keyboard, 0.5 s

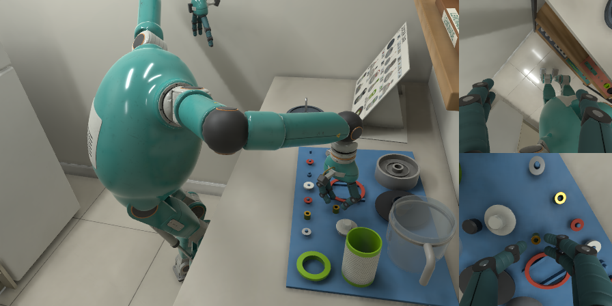R 221 716 702, -1 100 -1, -67 0 74, 26, tips 0 -22 145, 12 21 146, -12 21 146. L -147 489 1407, 0 100 0, 40 0 -92, 126, tips 0 75 145, 12 -74 147, -12 -74 147. Base. Camera 767, -6 60 80, 100 9 0

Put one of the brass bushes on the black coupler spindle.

R> f16 s2
